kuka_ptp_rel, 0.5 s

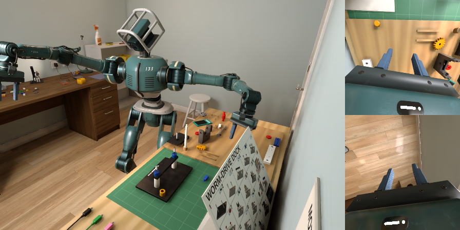R joints 118 33 -118 39 -71 87 -73, 638 -406 294, 26 -7 -96, 93 -25 27, 50. L joints 105 93 -100 78 -81 88 -43, 372 604 123, 15 -15 -98, -48 -88 6, 52. Torso joints 333. Base. Camera 1274 534 637, -87 -24 -42, -28 96 3

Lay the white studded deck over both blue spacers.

R: PTP_REL {A1 -0.03, A2 -0.04, A3 0.00, A4 -0.07, A5 0.01, A6 0.01, A7 -0.03}
L: PTP_REL {A1 -5.92, A2 -4.72, A3 -0.06, A4 -27.60, A5 -1.00, A6 -0.31, A7 -18.13}
